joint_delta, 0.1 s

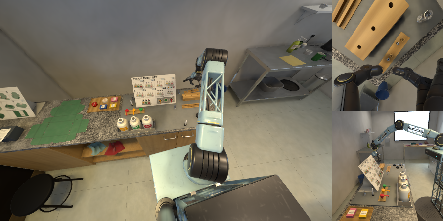R joints 26 65 1 62 -1 54 -56, 840 -364 95, -1 1 -100, 85 53 -1, 23, tips 0 -25 158, 30 125 157, 0 22 160, -30 125 157. Torso joints 659. Base. Camera 11 184 941, 56 -15 -81, -26 -97 0

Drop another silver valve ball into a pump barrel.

R499519500490499483501499t500500500i500499500m500500500r500500500 B500500500
